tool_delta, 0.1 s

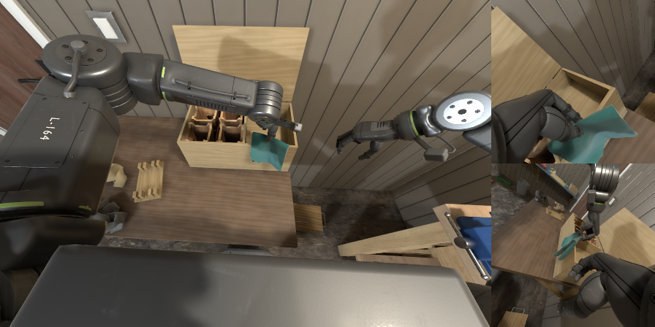R 294 371 270, 0 100 0, -88 0 48, 42, tips 13 12 104, 20 66 105, 6 67 105, -8 34 55, -18 33 50. L 78 406 358, -3 99 -10, -32 -10 -94, 0, tips 12 -29 106, 21 -40 105, 7 -43 106, -8 -36 47, -18 -35 42. Base. Head 3 57. Camera 613, 0 84 54, 100 0 0

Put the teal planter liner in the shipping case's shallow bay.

R500500500500500500499t500500500i501499500m499501500l500500500 L495484490497501491500t503473489i495511494m496512493r500500500l501501501
